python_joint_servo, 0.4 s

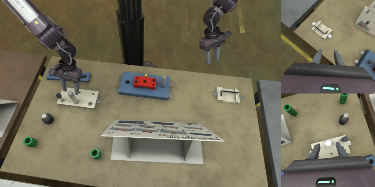R joints 77 88 -116 118 -37 -39 -38, 383 -423 127, 36 -25 -90, -58 -82 0, 55. L joints 87 71 -124 123 -35 -44 -47, 435 279 154, 50 8 -86, 15 -99 0, 40. Torso joints 914. Base. Camera 888 -227 902, -45 13 -89, 29 96 -1
right.servo_j([1.341, 1.530, -2.028, 2.056, -0.654, -0.685, -0.671])
right.gripper.move(0.055)
left.servo_j([1.513, 1.232, -2.162, 2.151, -0.612, -0.764, -0.815])
left.gripper.move(0.040)
torso.move(0.914)
base.move(0.000, 0.000, 0.000)

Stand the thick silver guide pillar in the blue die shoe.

right.servo_j([1.372, 1.434, -2.171, 1.946, -0.519, -0.661, -0.692])
left.servo_j([1.511, 1.231, -2.164, 2.150, -0.607, -0.765, -0.818])
torso.move(0.915)
